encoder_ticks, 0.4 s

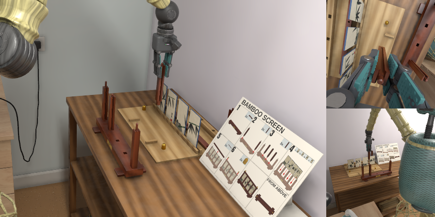R joints 145 5 -37 113 27 -38 89, 589 -550 307, 1 -1 -100, -59 81 -1, 19. Torso joints 736. Base. Camera -861 -829 849, 89 16 -43, 22 -97 10
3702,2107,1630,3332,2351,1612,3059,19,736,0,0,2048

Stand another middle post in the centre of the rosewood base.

3756,2083,1661,3494,2382,1721,3034,0,736,0,0,2048
